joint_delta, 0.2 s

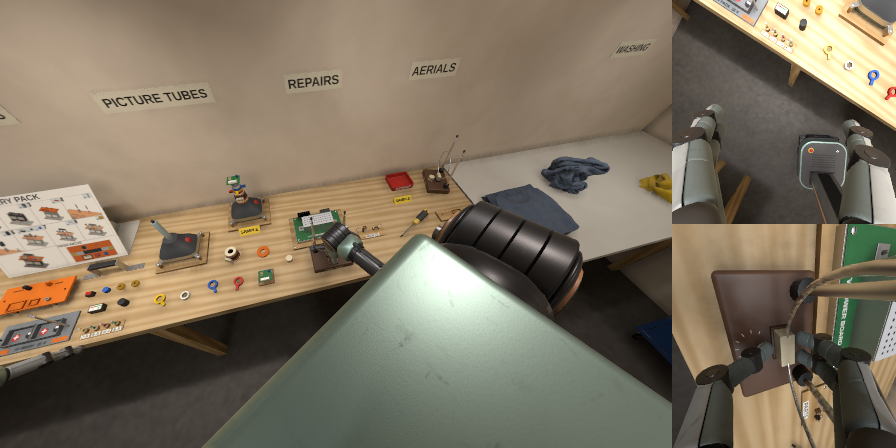R joints -8 13 95 2 -70 33, 445 -353 58, 30 -18 -94, 81 -47 35, 24, tips 0 -21 145, 12 20 146, -12 20 147. L joints 18 28 107 28 -105 97, 538 366 303, 31 2 -95, -1 -100 -3, 126, tips 0 75 145, 12 -74 147, -12 -74 147. Torso joints 887. Base. Head -44 53. Camera 106 -51 840, 43 -42 -80, -69 -72 0

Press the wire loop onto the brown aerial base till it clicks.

R496503519502485502501t500499500i500500500m500501500 B500500500 E500500
